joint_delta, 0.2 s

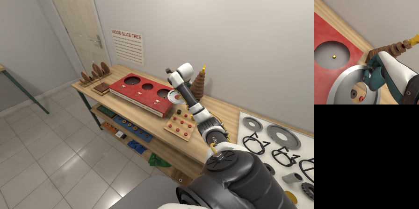R joints 29 45 93 17 -101 55, 478 -553 142, -4 8 -100, 46 -88 -9, 0, tips 18 38 104, 19 51 108, 6 45 62, -10 42 56, -22 42 51. Torso joints 308. Base. Head -36 41. Camera 92 -54 611, 57 -43 -70, -58 -81 4

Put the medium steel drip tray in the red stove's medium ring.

R499503500504500501500t503518489i506479481m500500500r500499500l500500500 B530522512
